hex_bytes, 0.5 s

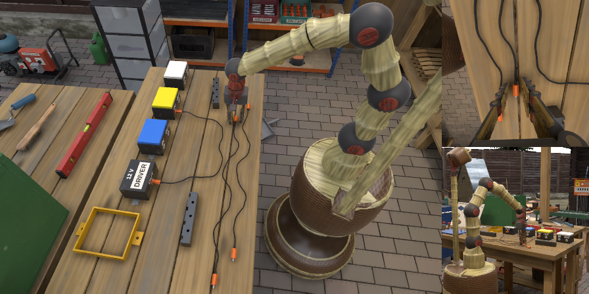R 45 870 817, 2 100 9, -99 0 14, 29. Base. Camera 1776, -2 80 60, 100 2 0

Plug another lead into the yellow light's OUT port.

8058018047FC80E7F3FFE800800800
